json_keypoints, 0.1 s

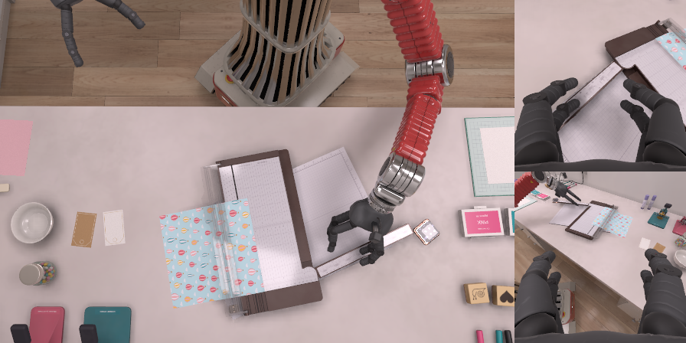R 522 -44 253, 14 83 -54, 99 -15 3, 126, tips 18 -74 147, 18 74 147, -18 74 147, -18 -74 147. L 449 626 53, 68 22 -70, 39 -91 9, 65, tips 18 41 146, 18 -41 147, -18 -40 146, -18 41 146. Camera 599 467 1035, -13 -12 -98, -71 71 0
{"right": {"points": [505.2, -143.8, 317.4, 450.0, -33.3, 250.4, 594.4, -54.9, 255.2], "thumb": [18.4, -73.8, 146.7], "index": [18.4, 73.6, 146.7], "middle": [-18.4, 73.6, 146.7], "ring": [-18.4, -73.6, 146.7]}, "left": {"points": [367.5, 599.8, 136.9, 465.5, 587.2, 56.5, 431.8, 665.4, 48.6], "thumb": [18.4, 40.9, 146.3], "index": [18.4, -40.6, 146.8], "middle": [-18.4, -40.4, 146.4], "ring": [-18.4, 41.2, 146.4]}}

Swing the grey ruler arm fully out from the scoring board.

{"right": {"points": [505.4, -143.4, 317.2, 450.2, -32.9, 250.1, 594.6, -54.5, 254.9]}, "left": {"points": [370.6, 606.7, 135.3, 469.2, 594.4, 55.6, 434.8, 672.4, 47.0], "thumb": [18.4, 40.7, 146.3], "index": [18.4, -40.9, 146.8], "middle": [-18.4, -41.7, 146.4], "ring": [-18.4, 41.3, 146.3]}}
